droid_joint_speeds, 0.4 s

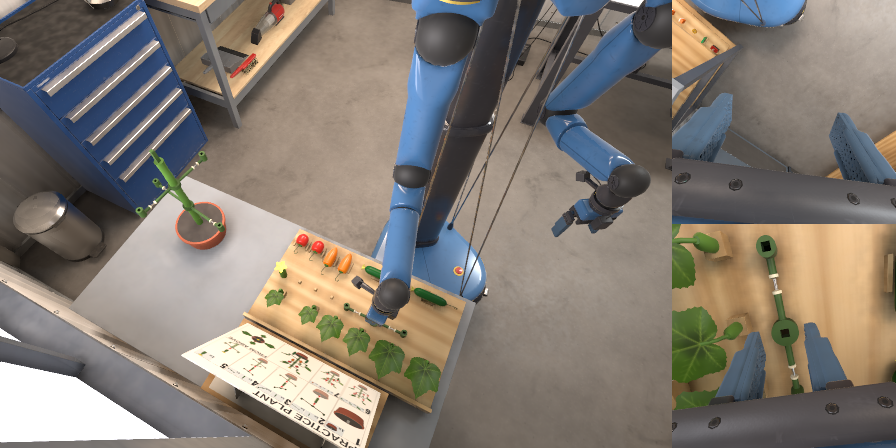R joints 17 2 83 -8 -87 -74, 406 -350 80, -9 -13 -99, -84 54 0, 39. L joints 0 -24 136 0 -112 0, 275 216 244, 0 0 -100, 0 100 0, 94. Torso joints 845. Base. Camera 703 -471 1158, -49 3 -87, 10 100 -2

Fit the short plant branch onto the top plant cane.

[-0.06, 0.03, -0.11, 0.02, 0.08, 0.04, 0.58, 0.00, 0.00, 0.00, 0.00, 0.00, 0.00, 0.00, 0.000, 0.000, 0.000, 0.000]
